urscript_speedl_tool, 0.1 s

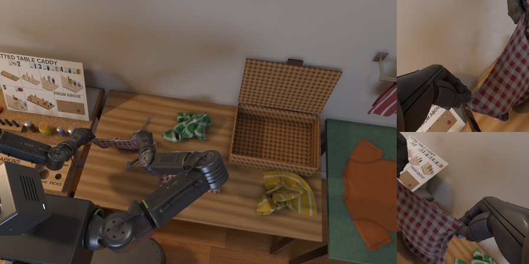R -235 1231 588, -22 90 38, -18 -43 89, 0, tips 11 39 103, 19 42 105, 4 43 108, -10 38 102, -23 40 92. L -440 1241 603, 17 90 39, -36 43 -83, 0, tips 11 -37 105, 19 -45 106, 3 -43 106, -10 -38 102, -23 -40 92. Base. Camera 1420, 1 89 45, 100 -1 0

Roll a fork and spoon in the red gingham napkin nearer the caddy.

speedl(in_tool([0.019, -0.091, 0.041, 0.00, 0.00, 0.00]), a=5) # right
rq_move(253) # right
set_thumb([0.000, 0.000, 0.000]) # right
set_index([0.000, 0.000, 0.000]) # right
set_middle([0.000, 0.000, 0.000]) # right
set_ring([0.000, 0.000, 0.000]) # right
set_little([0.000, 0.000, 0.000]) # right
speedl(in_tool([0.014, 0.089, 0.031, 0.00, 0.00, 0.00]), a=5) # left
rq_move(255) # left
set_thumb([0.000, 0.000, 0.000]) # left
set_index([0.000, 0.000, 0.000]) # left
set_middle([0.000, 0.000, 0.000]) # left
set_ring([0.000, 0.000, 0.000]) # left
set_little([0.000, 0.000, 0.000]) # left
set_base([0.000, 0.000, 0.00])
